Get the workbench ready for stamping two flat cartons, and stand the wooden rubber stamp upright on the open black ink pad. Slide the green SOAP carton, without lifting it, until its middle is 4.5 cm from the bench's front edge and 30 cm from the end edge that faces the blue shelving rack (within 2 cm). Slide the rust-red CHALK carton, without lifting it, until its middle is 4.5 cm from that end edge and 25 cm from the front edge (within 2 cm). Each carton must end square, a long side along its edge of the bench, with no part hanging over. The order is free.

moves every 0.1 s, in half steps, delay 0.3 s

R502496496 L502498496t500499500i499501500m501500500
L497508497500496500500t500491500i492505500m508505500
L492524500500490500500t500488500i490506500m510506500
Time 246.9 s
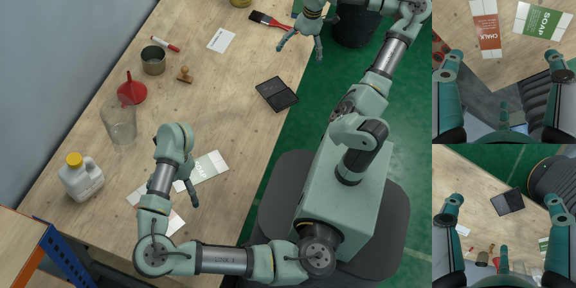C559 R585791525500600500462500408142t500418647i571541647m429541647e651727499 L483795396500600500538500592142t500582647i571459647m429459647e473750327

L479548504500480500500t500489500i491505500m509505500
R501498499 L470572506500470500500t500495501i492504502m508504502
L463590508500462500500t500502500i498501500m502501500
L462600509501460501500t500502499
L459602509501458501500t500499499
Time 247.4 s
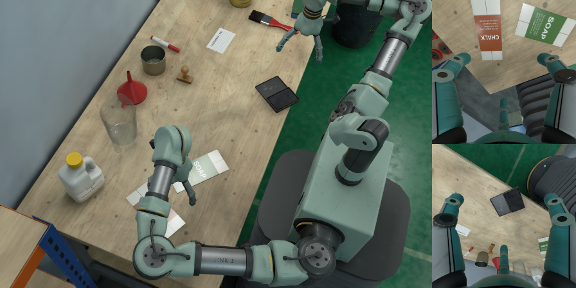C559 R585791525500600500462500408142t500418647i571541647m429541647e651727499 L480801397500600500531500595124t500569647i561465647m439465647e473753327

L459602509501458501500t500493501i492505501m508505501
L459598509500458500500t500483502i479512501m521512501e504576513
L462594509500460500500t500500499i502499499m498499499e507576516
L469580508501466501500t500505499
L476560504501476501500
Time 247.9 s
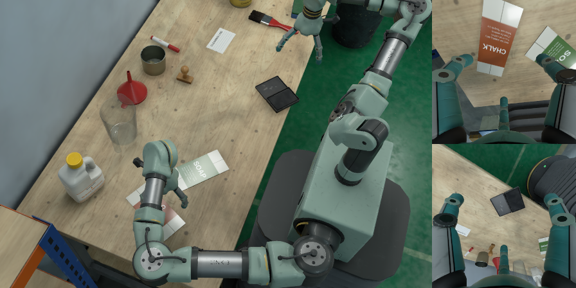C559 R585791525500600500462500408142t500418647i571541647m429541647e651727499 L471823399500600500500500600113t500567647i555468648m445468648e472768328

L484534501501486501500
hold
hold
L501498499
hold
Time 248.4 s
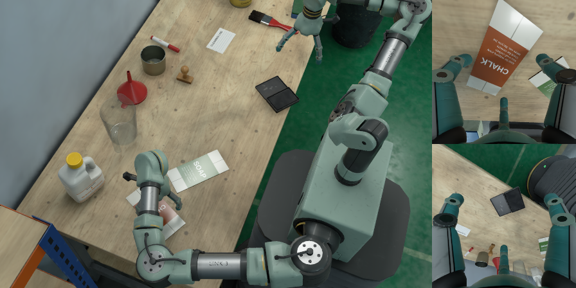C559 R585791525500600500462500408142t500418647i571541647m429541647e651727499 L465838401501600500479500598121t500568647i559466646m441466646e474781331

hold
hold
L502496496
L503494494
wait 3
L502512496
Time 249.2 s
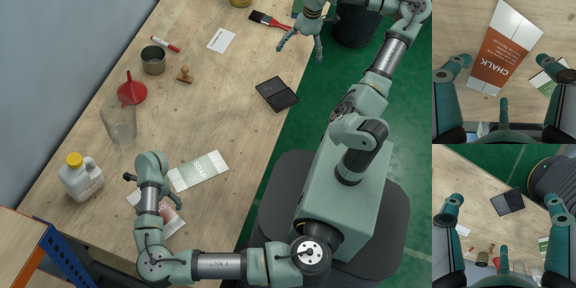C559 R585791525500600500462500408142t500418647i571541647m429541647e651727499 L465838401500600500479500598121t500568647i559466646m441466646e474781330

L503528494
L503540494
L503542494
L502534496
L503526497
hold
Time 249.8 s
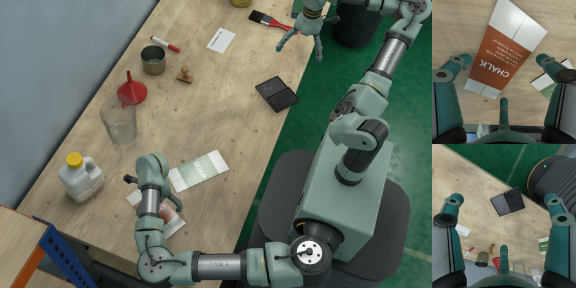C559 R585791525500600500462500408142t500418647i571541647m429541647e651727499 L465842400500600500479500598121t500568647i559466646m441466646e474784330

L503504497
L502502496500500500500
hold
Li499500501
L500502494500498500500
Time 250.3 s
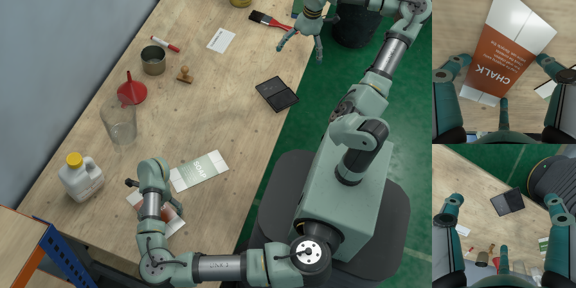C559 R585791525500600500462500408142t500418647i571541647m429541647e651727499 L465847400500600500479500598122t500569647i560466646m441466646e475787330

L499502482500494500500
L494502464500486500500m500500501
L489502439501476499500
L485502418501468499500m501500501
L483502403501462499500
L481504396500460500500m503500500
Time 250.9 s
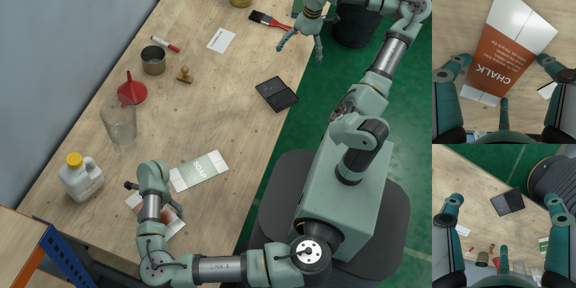C559 R585791526500600500462500408142t500418647i571541647m429541647e650727499 L464847397500600500474500597122t500569647i559466647m439466646e475787328

L481504399500462500500e519512416
L483504406500464500500
L486502425501472499500
L490502446500478500500m503499501
L495502469
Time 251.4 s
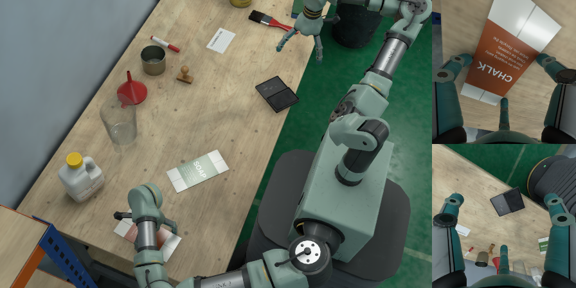C559 R585791525500600500462500408142t500418647i571541647m429541647e651727499 L460847377500600500449500586122t500569647i559466647m440466646e477787311

hold
hold
hold
L502484496t500505500i505497500m499498501
L504466502500498500500t500500499i501500500m502500500
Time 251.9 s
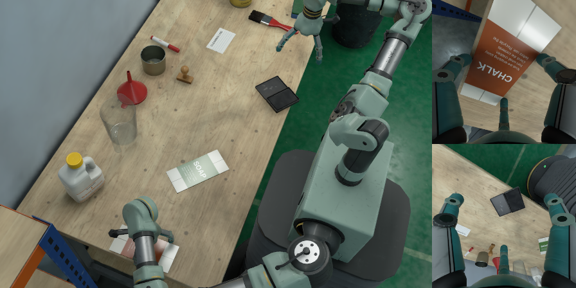C559 R585791525500600500462500408142t500418647i571541647m429541647e650727499 L458847369500600500439500579122t500569647i559466647m439465647e479788302

L518456527501490501500t500498500i499501500
L534462559500478500500t500492501i492505501m507505501
L547476587500470500500t500499500i499501499m500501499
L555490602500464500500
L559498609500462500500
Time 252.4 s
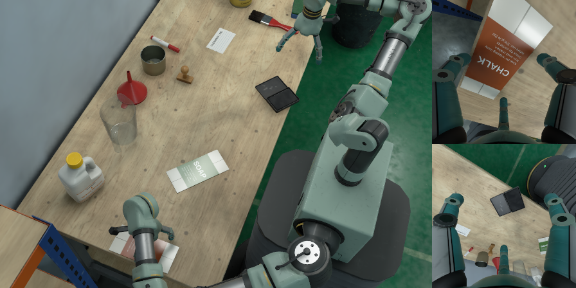C559 R585791525500600500462500408142t500418647i571541647m429541647e650727499 L460842371500600500436500577122t500569646i560465647m441465647e479786302

L561500610500460500500i501499500m498499500
L560500609500460500500e496508612
L561500608500460500500e500500610
L560500609501460501500e504492612
L561500608500460500500e511492613
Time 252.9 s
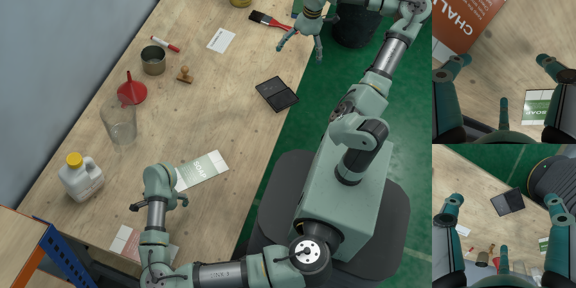C559 R585791525500600500462500408142t500418647i571541647m429541647e650727499 L472841395500600500417500556121t500568646i560466646m441466646e476789322

L559498609500460500500e517488614
L559498609501462499500e524490612
L557500603503464500500e530496607
L553498593501466501500e533490601
L542500573501472501500e529492580
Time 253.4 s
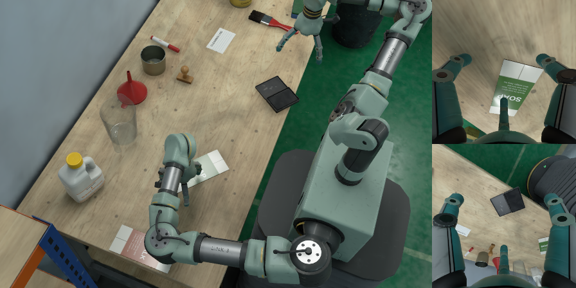C559 R585791525500600500462500408142t500418647i571541647m429541647e651727499 L485841420500600499404500528121t500568646i559466647m441466647e477787347

L530498552501480501500
L516498526
hold
hold
hold
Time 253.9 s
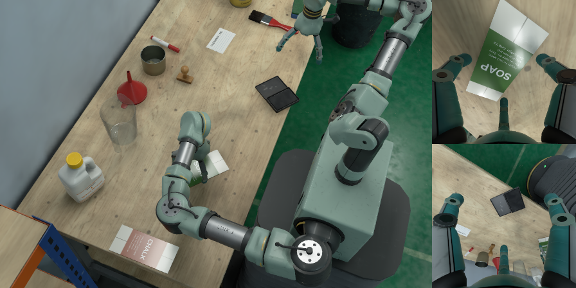C559 R585791525500600500462500408142t500418647i571541647m429541647e651727499 L495842438500600500400500506121t500568646i559466647m441466647e484786368

hold
L499512499500498500500
L496526498
L496534496
L499528496
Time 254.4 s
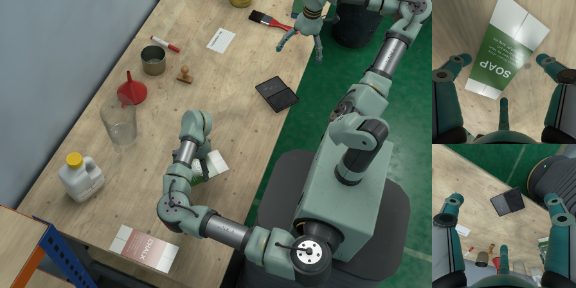C559 R585791525500600500462500408142t500418647i571541647m429541647e651727499 L495842438500600500400500506121t500568646i559466647m441466647e484786369

L499516496
hold
hold
hold
hold
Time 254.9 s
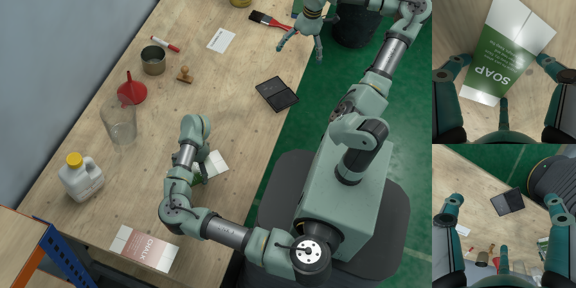C559 R585791525500600500462500408142t500418647i571541647m429541647e651727499 L494847438500600500400500505122t500568646i559465646m440465647e484789368

Rt500508500i493496500m507496500 L510502488500494500500
Rt500512500i490494500m510494500 L520502475500486500500m500501500
Rt500511500i490494500m510494500 L534502457500476500500e489504474
Rt500508499i491495499m509495499 L545502443500468500500
Rt500506500i491495500m509495500 L553502433500462500500m502500500
Rt500505500i491495500m509495500 L557502429500458500500e488512459
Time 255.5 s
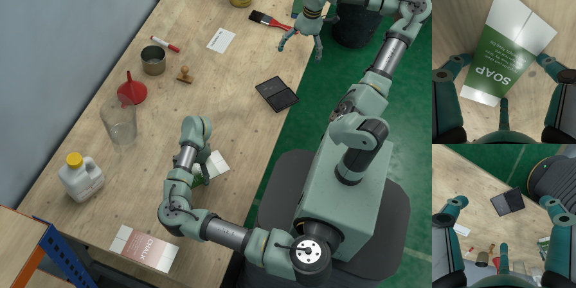C559 R585791525500600500462500408125t500429647i561535647m439535647e650727499 L497847435500600500400500498122t500569646i559466646m440466646e484790366

Rt500506500i490494500m510494500 L558502428500458500500e490512460
Rt500507500i490494500m510494500 L558502428500458500500e491514462
Rt500508500i490494500m510494500 L558502428500458500500m501500501e494514464
Rt500508500i490494500m510494500 L558502428500458500500e495512469
R502496496t500508500i490494500m510494500 L557502429499460501500e495514469
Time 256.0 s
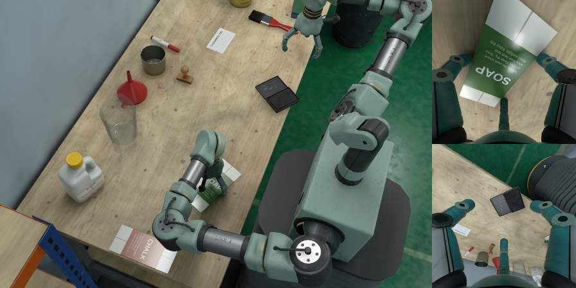C559 R585791525500600500462500408097t500439647i547527647m453527647e651727499 L508847421500600500405500468121t500569646i559466646m441466646e481792356

Rt500508500i490495500m510495500 L551502435499464501500e496510476
Rt500509500i495498500m505498500 L542502446499470501500e496506482
Rt500511500i496498500m504498500 L531502460500480500500e500506489
Rt500511500 L519502476500488500500m503501500e500504494
Rt500505499i490494498m510494498
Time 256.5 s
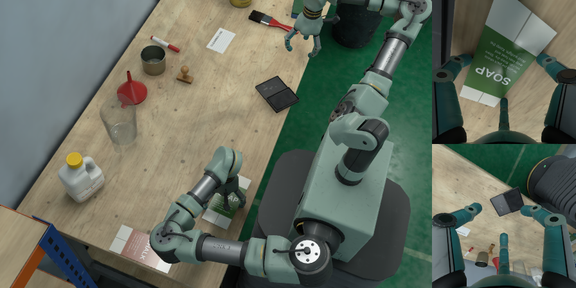C559 R585791525500600500462500408070t500450647i534520647m466520647e651727499 L518847409500600500417500444122t500569646i559466646m439465647e480794351

Rt500503500i499499500m501499500
Rt500502500
Li501499501
hold
Lt500500501
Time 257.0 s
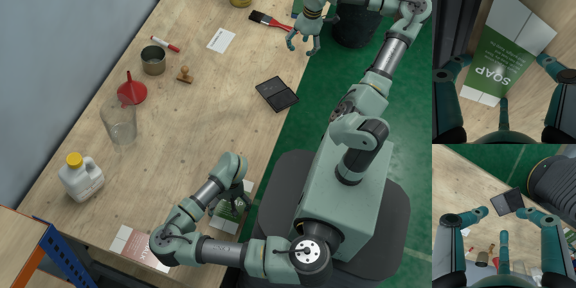C559 R585791525500600500462500408054t500461646i529517646m471517646e650727499 L521847405501600501422501438121t500569646i559466646m441466646e479794349

R502496496
R503494494
Li501500500
hold
R502496496 Lt500499499i501500499
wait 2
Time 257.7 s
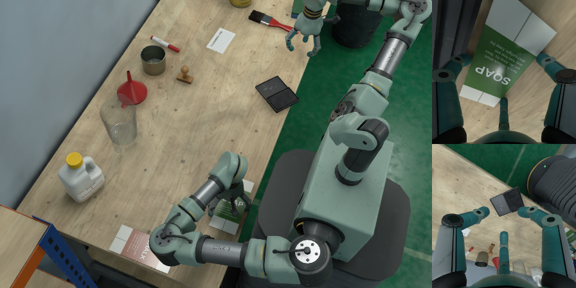C559 R585790525500600500462500408057t500463647i531518647m469518647e651727499 L521847405501600500422500438121t500569647i559465647m441466646e479794349

Re500510506 Lm501500501
Re502530514
Re505552523 Lt500500501
Re504564527
Re501566527
Re497562525
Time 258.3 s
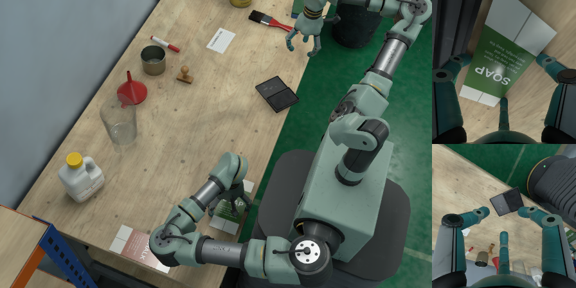C559 R585790525500600500462500408057t500463647i531518647m469518647e652731500 L521847405500600501422501438121t500568646i560465646m441466647e479794349

Re491560525
Re491556522 Li499500500
Re490556521 Lt500501499
Re491548517 Li499501500m501500500
Re490544515
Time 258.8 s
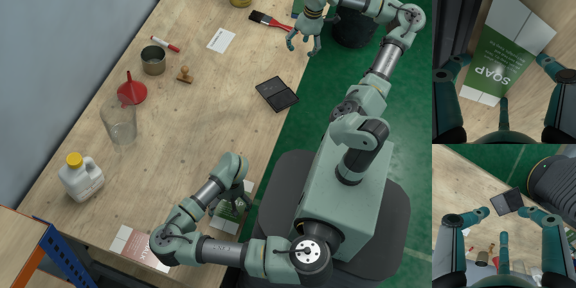C559 R585790525500600500462500408057t500463647i531518647m469518647e652742504 L521847405500600501422500438121t500568647i560465646m441466647e479794349

Re487542515 Li499501501
Re484540515
Re487534512 Lt500499501
Re486526511
Re486526511
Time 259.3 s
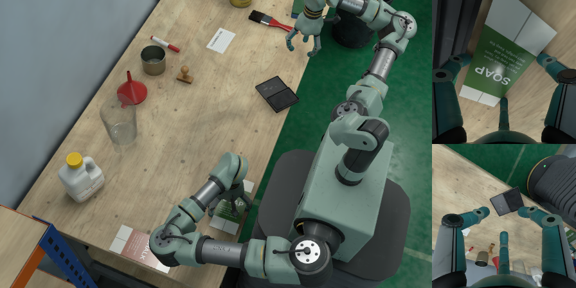C559 R585790525500600500462500408057t500463647i531518647m469518647e650754509 L521847405500600501422501438122t500569646i560465646m441466647e479794349

Li498501500
Re487522510
Re487522510
hold
Re488518508 Lt500499500i498501501
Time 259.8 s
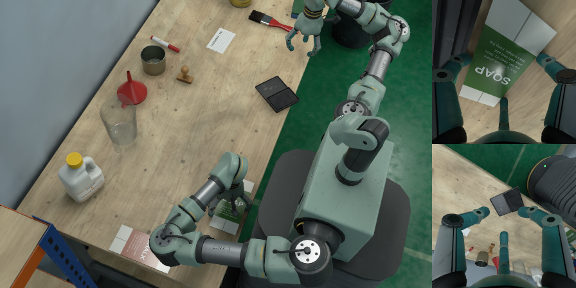C559 R585790525500600500462500408057t500463647i531518647m469518647e648759510 L521847405500600500422500438122t500569647i560466647m441466647e479794349

R500498497 Lt500502500i501500501m498498500
R486502497e480518511 L502488496t500512500i509495501m490493500e501504501
R469506499501500501500e468512516 L502470496t500514499i513493500m485491499e498478510
R441514501 L497442500t500509499m490495499e491456511
R416522502503500503500 L491416503t500503500i504498500m497499500e487438515
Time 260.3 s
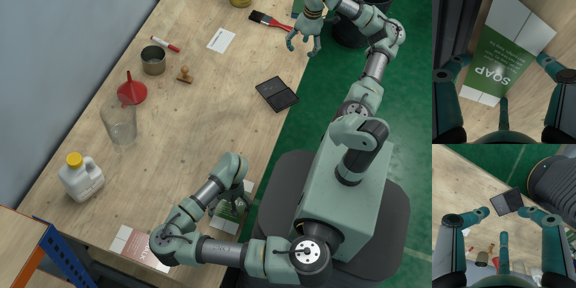C559 R585791525500600500462500408057t500463647i531518647m469518647e646763511 L521847405500600500422500438128t500572647i562464647m438463647e479795349

R398530503503500503500 L483400505i499500500m501501501
R390532503504500504500 L473392509
R387532503 L467394512m501501500
R385532501504500504500 L469402511
R384534503 L474422508
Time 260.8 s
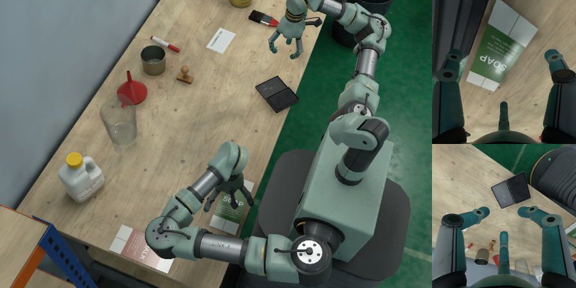C559 R569796526499600501462501407057t500463647i531518647m469518647e636763516 L519832406500600500422500438142t500582647i571459647m428458647e477785350

R384534503503500506500 L482442504
R385534504503500506500 L490466501
R385534504
R385534504504500504500
R385532504504500504500
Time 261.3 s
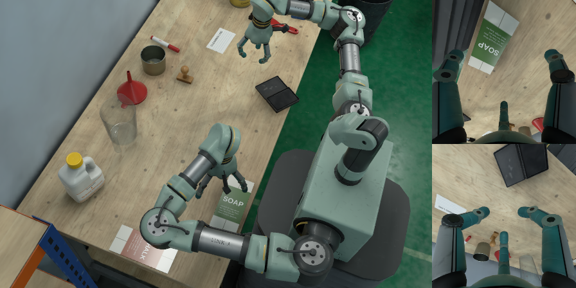C559 R543804527497600503462502408057t500463647i531518647m469518647e615760520 L513814408500600500422500438142t500582647i571459647m429459646e475770351

R385532504506500506500
R385532504
R385534504504500504500
R387534503504500504500
R391532501504500504500
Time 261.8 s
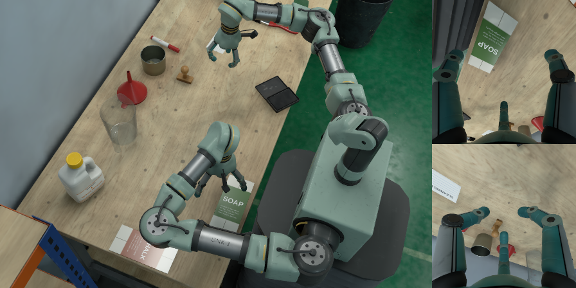C559 R516812529494600505462503408057t500463647i531518647m469518647e592761520 L513813408500600500422500438142t500582647i571459647m429459646e475769351

R397528502504500504500
R418522501
R442514500503500503500
R469506499
hold
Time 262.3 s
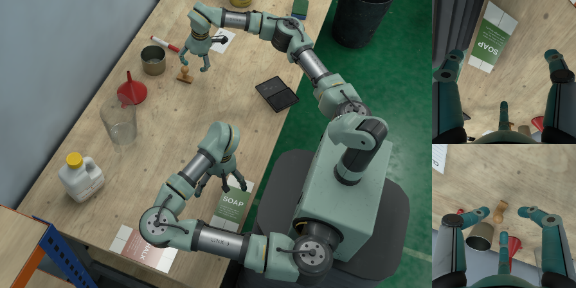C559 R490820531492599507462504408057t500463647i531518647m469518647e564765511 L513814408500600500422500438142t500582647i571459647m429459646e475769351

hold
hold
hold
R496508507
R491522514t500504500i496498500m504498500
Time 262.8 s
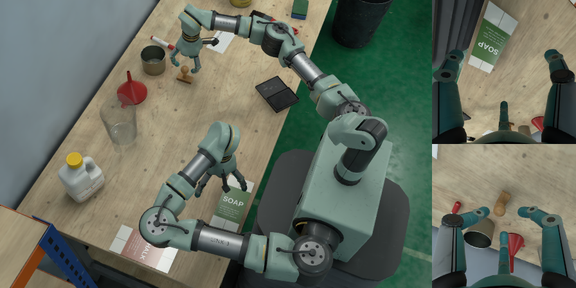C559 R486822531491599508462504408057t500463647i531518647m469518647e560766509 L513813408500600500422500438142t500582647i571459647m429459646e475769351

R488544517t500505500
R491556511t500501500i498499500m502499500
R494554506501500501500t500505499i493496498m507496498
R499540501t500501500i499499500m501499500
R499520499
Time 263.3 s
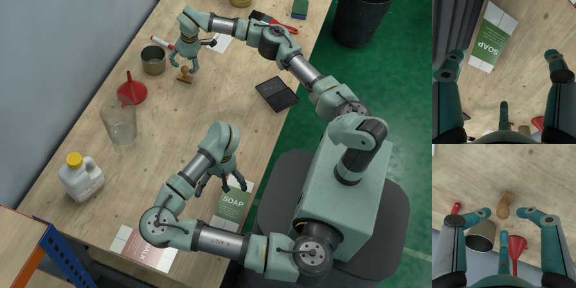C559 R484827534491599508462504408050t500467647i528517647m472517647e557768507 L513813408500600500422500438142t500582647i571459647m429459646e475769351

R502506496
hold
Rt500504500i496498500m504498500
R503496497t500512500i489494500m511494500
Ri489494500m511494500
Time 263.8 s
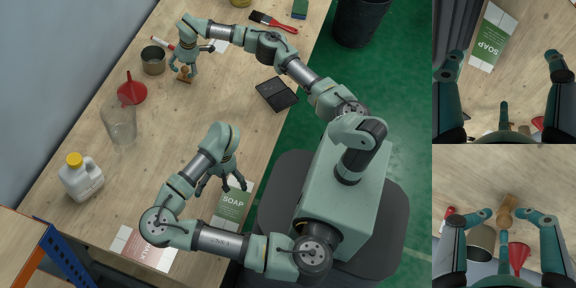C559 R483834535491599508462504408047t500468646i527515647m473515647e555773506 L513813408500600500422500438142t500582647i571459647m429459646e475769351

Rt500506500i498499499m502499499
Rt500503498i495497497m505497497
Rt500507496i489493494m511493494
Rt500511494i483490491m517490491
Rt500511495i484491492m516491492
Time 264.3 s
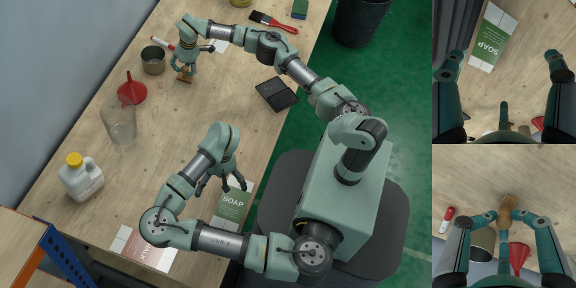C559 R483834535491599508462504408029t500478647i520512647m480512647e555773506 L513813408500600500422500438142t500582647i571459647m429459646e475769351

Ri485492493
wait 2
R503478497
R507458496500498500500
R531444489500492500500
R561444480500484500500
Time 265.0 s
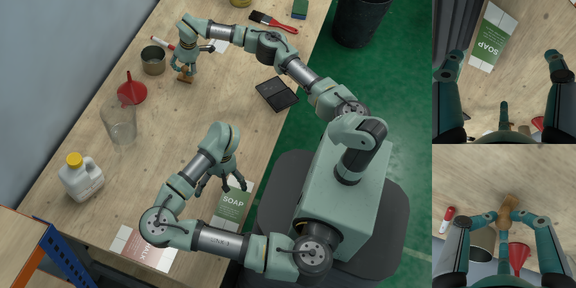C559 R483834535491599508462504408025t500479645i518510646m482510646e555773506 L513813408500600500422500438142t500582647i571459647m429459646e475769351

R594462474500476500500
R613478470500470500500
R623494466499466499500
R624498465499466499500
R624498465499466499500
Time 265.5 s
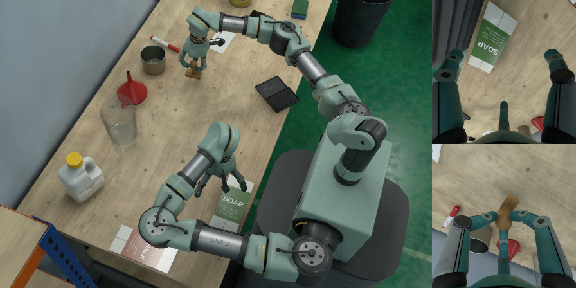C559 R494825532490599508472504404025t500479645i518510646m482510646e567768512 L513813408500600500422500438142t500582647i571459647m429459646e475769351

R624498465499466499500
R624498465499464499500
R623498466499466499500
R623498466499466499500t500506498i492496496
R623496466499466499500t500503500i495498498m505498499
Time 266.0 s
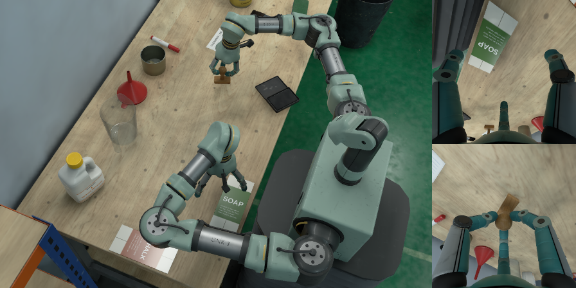C559 R521825525488599505497505400021t500480645i516509645m484509645e596768520 L513813408500600500422500438142t500582647i571459647m429459646e475769351

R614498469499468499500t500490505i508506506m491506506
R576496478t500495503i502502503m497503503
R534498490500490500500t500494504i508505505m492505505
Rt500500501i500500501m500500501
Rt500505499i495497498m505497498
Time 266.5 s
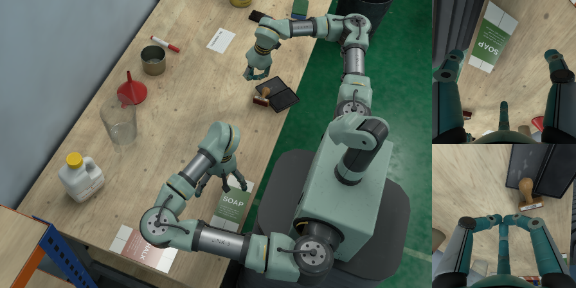C559 R549825518488599502524504403011t500483645i510506644m490506644e626766518 L513813408500600500422500438142t500582647i571459647m429459646e475769351

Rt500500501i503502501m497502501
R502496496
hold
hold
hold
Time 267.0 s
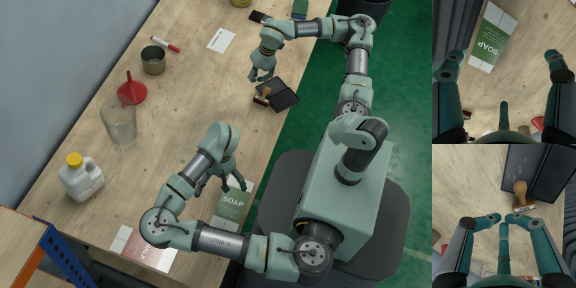C559 R549825518488599501525504403011t500485646i511506645m489506645e627766518 L512814409500600500422500438142t500582647i571459647m429459646e475769351

R506500500496496501500t500496500i503502501m497502501
R511504503491492503500t500488500i510506501m490506501
R521510510484486507500t500487500i512507500m489507500
R527512513479480509500m491505500
R531514518474476511500
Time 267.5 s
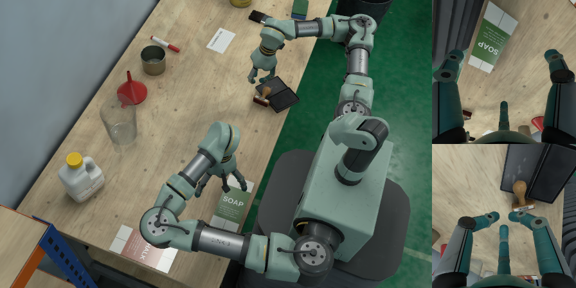C559 R550825518488599500526503404022t500481647i516509647m484509646e627766518 L513813408500600500422500438142t500582647i571459647m429459646e475769351

R531516518473474512500i502501500
R531518518473474512500
R531518518473474512500
R532518519473474512500
R532516519473474512500
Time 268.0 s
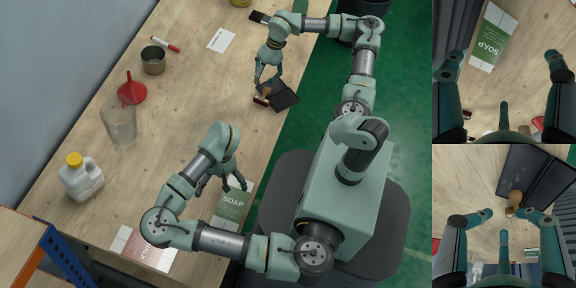C559 R555829521483596480542489410046t500469647i527516647m473515647e634765516 L513813409500600500422500438142t500582647i571459647m429459646e475769351

R529514516474474513500
R527514513477476511500
R521512510483482508500
R515508507489488505500
R508502503493494504500
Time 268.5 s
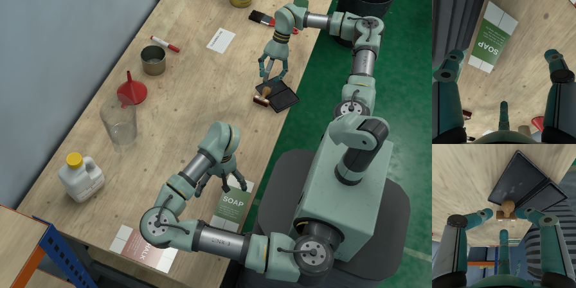C559 R562833525480588457560476424046t500469647i527516647m473515647e634766516 L513813409500600500422500438142t500582647i571459647m429459646e475769351

R504498499
hold
hold
R499512487
R495528477
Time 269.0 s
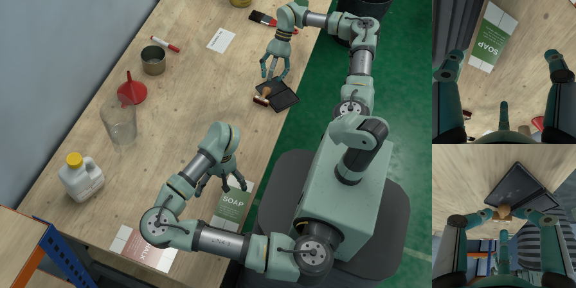C559 R564835526480583448566473430046t500469647i527516647m473515647e632767517 L513813408500600500422500438142t500582647i571459647m429459646e475769351

R494538470
R492538472
R494532473
R495526477
R498514486
hold
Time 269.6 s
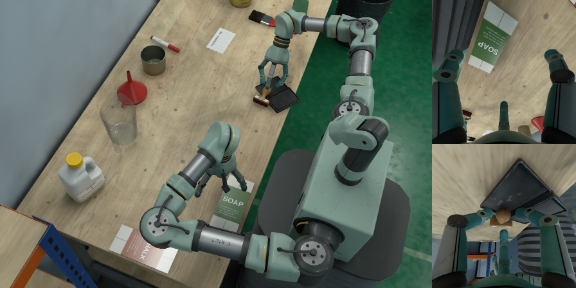C559 R563841523481583448566472430046t500469647i527516647m473515647e631768517 L513813408500600500422500438142t500582647i571459647m429459646e475769351

hold
Rt500503500i497498500m504498500
Rt500511500i490494500m511494500
Rt500511500i490494500
Rt500502500i497498499m504498499
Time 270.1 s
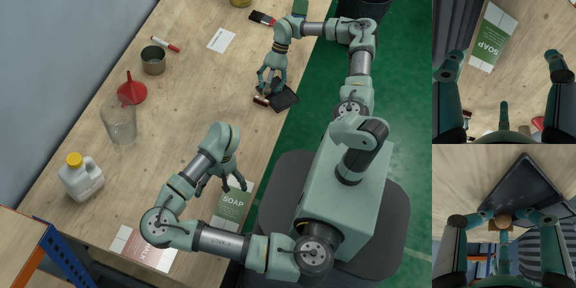C559 R562844520480584449566473430045t500470646i526516646m473515647e631769517 L513813408500600500422500438142t500582647i571459647m429459646e475769351

Rt500502498i496497497m507495496
Rt500504497i495497497m508494495
Rt500510497i491495497m512492495
Rt500510497i490495497m513492495
Rt500511496i490494496m514491494
Rt500511496i489493495m515490493
R500496497501500499500t500512495i488493494m516489492
R502480496502504493500t500513495i487492494m517488492
